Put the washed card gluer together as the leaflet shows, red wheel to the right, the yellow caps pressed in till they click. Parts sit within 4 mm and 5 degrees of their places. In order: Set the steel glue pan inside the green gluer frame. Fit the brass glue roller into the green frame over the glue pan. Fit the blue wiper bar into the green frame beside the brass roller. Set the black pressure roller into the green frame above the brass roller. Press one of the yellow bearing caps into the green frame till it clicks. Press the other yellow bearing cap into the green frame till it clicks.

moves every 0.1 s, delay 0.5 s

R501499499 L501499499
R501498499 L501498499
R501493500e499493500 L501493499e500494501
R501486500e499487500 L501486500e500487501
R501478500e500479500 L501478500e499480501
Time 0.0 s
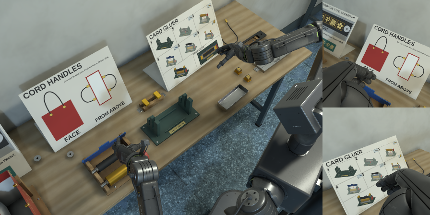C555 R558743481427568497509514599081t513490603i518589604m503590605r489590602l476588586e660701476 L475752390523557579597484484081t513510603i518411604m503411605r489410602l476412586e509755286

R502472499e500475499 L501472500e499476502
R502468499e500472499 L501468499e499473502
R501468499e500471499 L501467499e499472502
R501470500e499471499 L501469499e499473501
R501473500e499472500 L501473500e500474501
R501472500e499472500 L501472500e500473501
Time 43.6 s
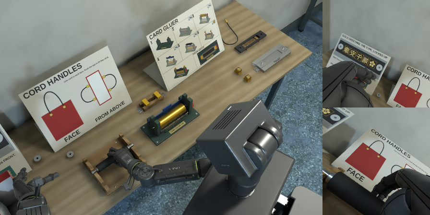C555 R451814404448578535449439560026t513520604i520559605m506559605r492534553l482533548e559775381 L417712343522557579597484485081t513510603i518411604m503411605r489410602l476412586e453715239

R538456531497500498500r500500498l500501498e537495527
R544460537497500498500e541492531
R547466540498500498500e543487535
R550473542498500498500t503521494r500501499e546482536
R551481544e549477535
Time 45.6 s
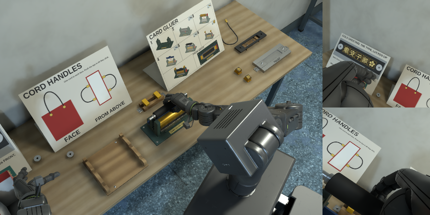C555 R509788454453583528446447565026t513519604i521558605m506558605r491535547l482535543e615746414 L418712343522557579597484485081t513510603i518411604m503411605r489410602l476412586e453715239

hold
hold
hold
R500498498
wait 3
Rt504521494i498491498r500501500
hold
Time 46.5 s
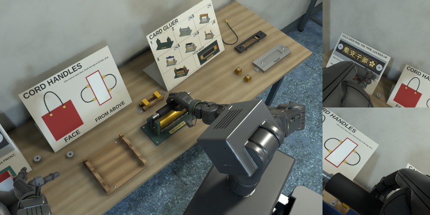C555 R512790456453583529446447565026t513519604i521558605m506558605r491535547l482535543e616745413 L418712343522557579597484485081t513510603i518411604m503411605r489410602l476412586e453715239

R501500500
R501505501500499501500
R501510501499499501500
R501515500
R501517500499500501500t501521494m499493498
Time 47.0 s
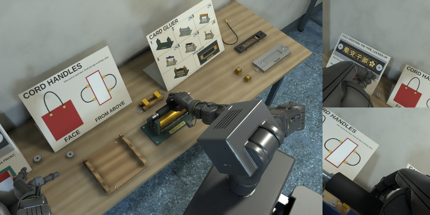C555 R512790456453583529446447565026t514519605i520558605m506558605r491536547l482535543e616746413 L418712343522557579597484485081t513510603i518411604m503411605r489410602l476412586e453715239

R501520499
R501522499
R501520499
R501515499
R501509499
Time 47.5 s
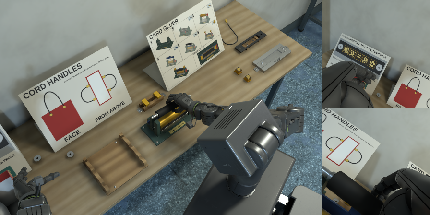C555 R512793456452583528446447565026t515519605i520558605m506558605r491536547l482535543e616748411 L418712343522557579597484485081t513510603i518411604m503411605r489410602l476412586e453715239

Re498501501
hold
R501500500
hold
hold
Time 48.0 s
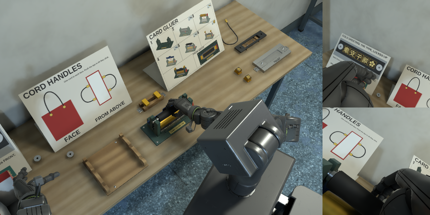C555 R512801456452583528446447565026t514520604i520559606m505558605r491536547l482535543e613754406 L418712343522557579597484485081t513510603i518411604m503411605r489410602l476412586e453715239

Rt501511498i500495499m500496499
R501499501499500499500t500499500i500499500m500499500
Ri500501500m500501500
Rt500499500i500502500m500502500
R501500500500500500500t500499500i500503500m500504500
R501498500t500498500i500503500m500505500
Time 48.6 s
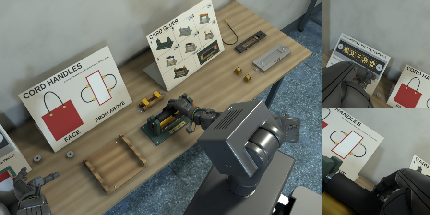C555 R512802456452583528446447565027t513519604i520559606m505558605r491536547l482535543e613754406 L418712343522557579597484485081t513510603i518411604m503411605r489410602l476412586e453715239

R502489499498500500500t500493499i500508499m500511500r500498502l500500502
R502478498496499498500t500492499i500510499m500514500r500498503l500499503
R500463499493498497500t500495500i500509500r500499506l501498503
R494456502489498495500i500503500m500503500r500499504l501499504
R478465513486498493500i500499500m500498500r500500504l500500503
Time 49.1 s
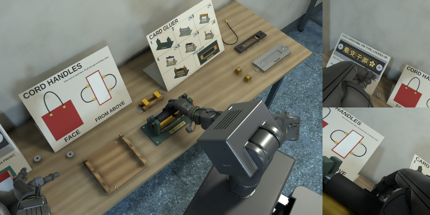C555 R512802456452584527446447565032t513516605i520561606m505559605r491536547l482535543e613753407 L418712343522557579597484485081t513510603i518411604m503411605r489410602l476412586e453715239

R463481526485498490500r500500502l500500503
R453495538484499489500r500500502
R449502544485500488500
R449512543485500487500
R451522538487500486500
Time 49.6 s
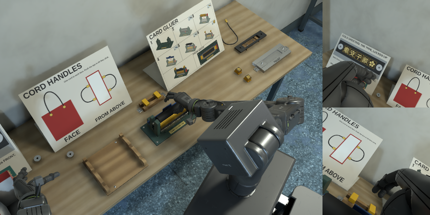C555 R511790457455587519443455569050t513509604i520571605m505572605r491534553l482533548e615742417 L418712343522557579597484485081t513510603i518411604m503411605r489410602l476412586e453715239

R459533528489500484500
R468540518491500484500
R480543509494500488500
R489542503
R496537500
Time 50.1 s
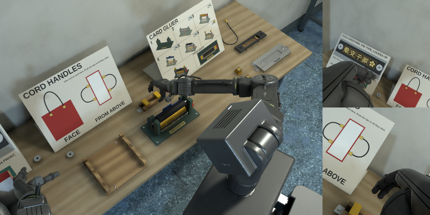C555 R492792471470596499437482576048t513509605i520570605m505570605r491534555l482533550e594735435 L418712343522557579597484485081t513510603i518411604m503411605r489410602l476412586e453715239

R499529498
R500518498
hold
R500503499
hold
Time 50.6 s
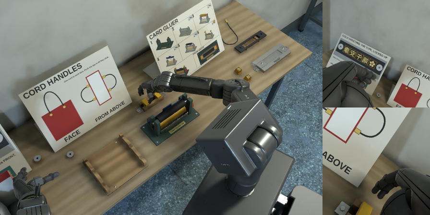C555 R482808478487598488436501577048t513509605i520570605m505570605r491534555l482533550e570742435 L417712343522557579597484485081t513510603i518411604m503411605r489410602l476412586e453715239

hold
hold
Rt500505500i500495500m500495500
hold
Rt500505500i500495500m500495500
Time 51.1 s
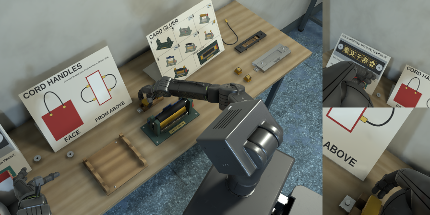C555 R482814478487598488436501577048t513509605i520570605m505570605r491534555l482533550e566745433 L418712343522557579597484485081t513510603i518411604m503411605r489410602l476412586e453715239

Rt500504500i500495500m500495500
Rt500504500m500496500
Rt500504500i500495500m500496500
Rt499500500i499500500m500501500
Rt500510498i499496499m500496499r500500499l500500499
Rt501520495i499492498m500491497r500500497l500500498
Rt503527492i499487497m499487496l501500498
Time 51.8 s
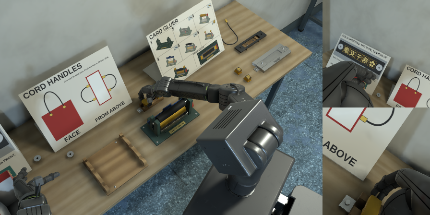C555 R482814478487599489436501577036t513515605i520563605m505563605r491534555l482533550e566745433 L418712343522557579597484485081t513510603i518411604m503411605r489410602l476412586e453715239

Rt503525492r500500498l501501498
R501497500t503526492i499486497m499486496r500500498l501501498
R501492500r500500498l500500498
R501486500r500500498l500500498
R501476498
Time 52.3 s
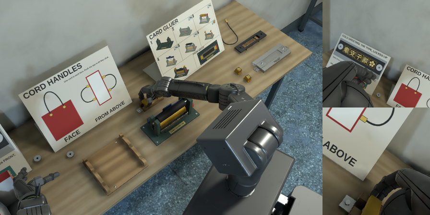C555 R482814478487599489436501577031t513518604i520561605m505561605r491534553l482533548e566745433 L418712343522557579597484485081t513510603i518411604m503411605r489410602l476412586e453715239

R501464495r500501498l500500498
R504455486e521482512
R506452474
R509453463r500501498l500501499
R511456455
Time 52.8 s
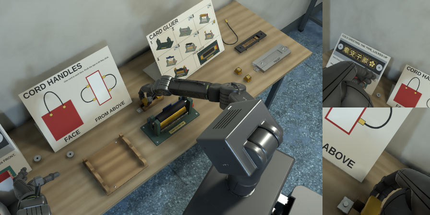C555 R482812478487599489436500577030t513518604i520560605m505560605r492534550l482534545e567744433 L418712343522557579597484485081t513510603i518411604m503411605r489410602l476412586e453715239

R514460450
R516467445
R518477445
R519488448
R518497456
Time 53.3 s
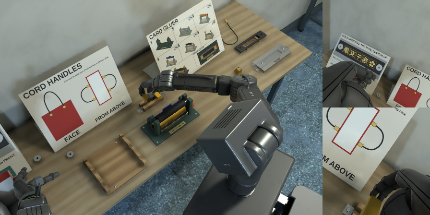C555 R484794470487599489436500577030t513517604i520560605m505560605r492535548l482534543e576738437 L418712343522557579597484485081t513510603i518411604m503411605r489410602l476412586e453715238

R515502466
R510503478
hold
R503501495
hold
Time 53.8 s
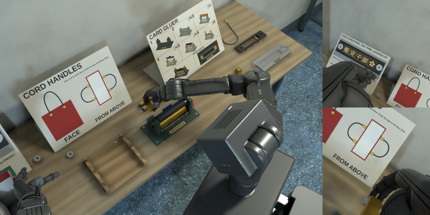C555 R491783447487599490436500577030t513517604i520560605m505560605r492535547l482534543e588733438 L418712343522557579597484485081t513510603i518411604m503411605r489410602l476412586e453715239

hold
hold
R500503499500498500500
R500508500500497500500
R500514500t501526491m500487495r500501500l500501500
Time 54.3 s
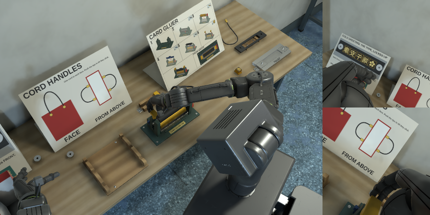C555 R493784442487599489436500577030t513517604i520560605m505560605r492535547l482534543e590733437 L418712343522557579597484485081t513510603i518411604m503411605r489410602l476412586e453715239

R500517500
R501518499
R501516499
R501514499
R501512499
hold
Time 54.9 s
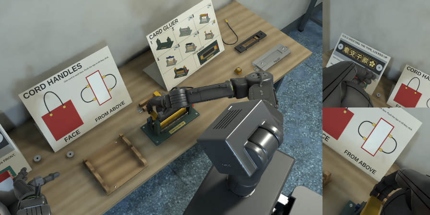C555 R493787441487599488434501575030t513518604i520560605m505560605r492536547l482535543e590734437 L418712343522557579597484485081t513510603i518411604m503411605r489410602l476412586e453715239

R501508499500500499500
R501505499
R501501499
R501499499
R501497500
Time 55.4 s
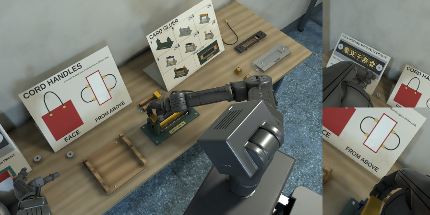C555 R493792441487598489434500575030t512517604i520560605m505560604r492536547l481535543e589736436 L418711342522557579597484485081t513510603i518411604m503411605r489410602l476412586e453715239

hold
hold
R501498499
hold
hold
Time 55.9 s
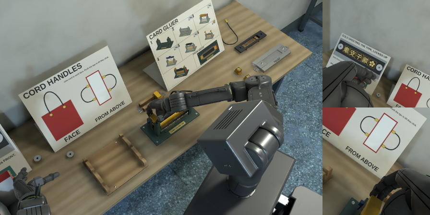C555 R493792441488599489434500575030t512517604i520560605m505560604r492536547l481535543e589737436 L418712343522557579597484485081t513510603i518411604m503411605r489410602l476412586e453715239

R501499499t501514497i499494499m500493498
Rt501500500i500499500m500499500
Rt500499500i500501500m500501500
R501498500t500499500i500501500m500501500
R502491500499500503500t500499500i500502500m500502500
R502483504499501506500t500498500i500503500m500502500e508487505
R503478519500502507500t500492500i500507500m500507500r500498502l501498502
R503479536502502505500t500494500m500506500r500499503l500499502
R504486553504501501500r500498504l500498504
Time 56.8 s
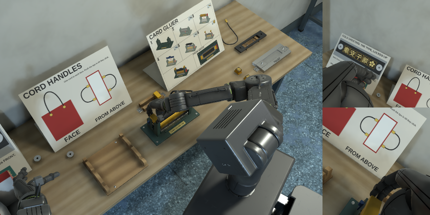C555 R493792442488599489434500575034t512515604i520562605m505562605r492536547l481535543e589736436 L418712343522557579597484485081t513510603i518411604m503411605r489410602l476412586e453715239

R504495563505501497500r500499505l500500503
R503502568506501494500l500500502
R503508569507501493500l500500501
R503519565506500492500t500501500r500500502l501499503
R504531559505500491500
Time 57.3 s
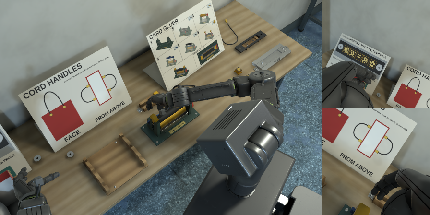C555 R493786446482598489435497576046t512509604i520568605m505568605r492535549l482534544e592731438 L418712343522557579597484485081t513510603i518411604m503411605r489410602l476412586e453715239

R504543547504500490500
R503551535503500490500
R502552521
R501548510
R501539503
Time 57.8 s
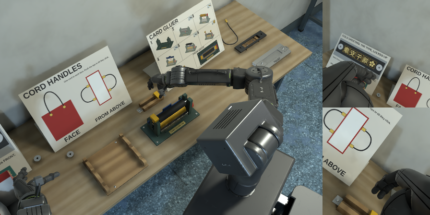C555 R494787474489599496435496576048t512509604i520569605m505570605r492534554l482533548e587730440 L418712343522557579597484485081t513510603i518411604m503411605r489410602l476412586e453715239

R502530500
R502519499
hold
R501503499
hold
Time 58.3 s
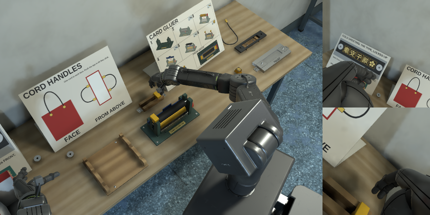C555 R495806488500600499435501576048t512509604i520569605m505570605r492534556l482533550e574738437 L418712343522557579597484485081t513510603i518411604m503411605r489410602l476412586e453715239

hold
Rt500503500i500497500m500497500
Rt500505500i500495500m500495500
Rt500505500i500495500m500495500
Rt500504500i500495500m500495500
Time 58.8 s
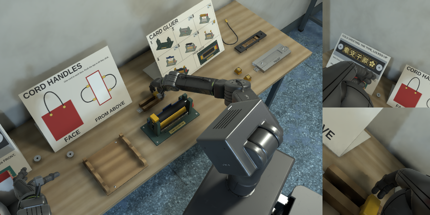C555 R496814489500600500435500576048t512509604i520569605m505570605r492534556l482533550e571742435 L418712343522557579597484485081t513510603i518411604m503411605r489410602l476412586e453715239

Rt500504500i500495500m500495500
Rt500504500i500495500m500495500
Rt500499500i500497500m500498500
Rt501509499i499495499m500496499r500500499l500500499
Rt502520496i499491498m500492497r500500497l500500498
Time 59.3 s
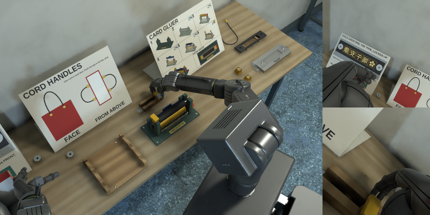C555 R496814489500600500435500576037t512514604i520564605m505564605r492534556l482533550e571742435 L418712343522557579597484485081t513510603i518411604m503411605r489410602l476412586e453715239

Rt503527492i498487496m499488495
Rl501500498
R501498499t502527492i498485497m499486496r500500498l501500498
R501495499i499485497r500500498
R501489499r500500498l500500498
R501481499e505490506
R503470498t502527491r500500498l500500498
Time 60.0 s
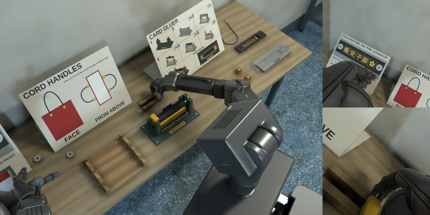C555 R496814489500600500435500576031t513517604i520560605m505561605r492534553l482533548e571742435 L418712343522557579597484485081t513510603i518411604m503411605r489410602l476412586e453715239

R507459496
R518453492
R530452488r500501498l500501499
R540454483
R545457480500501500500
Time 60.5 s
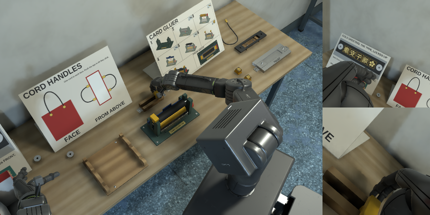C555 R496812489500600500435500576030t512517605i520560606m505560605r492534551l483533546e572741436 L418712343522557579597484485081t513510603i518411604m503411605r489410602l476412586e453715239

R549463476
R551471473r499501499l500501499
R549483471
R544493471
R534500476
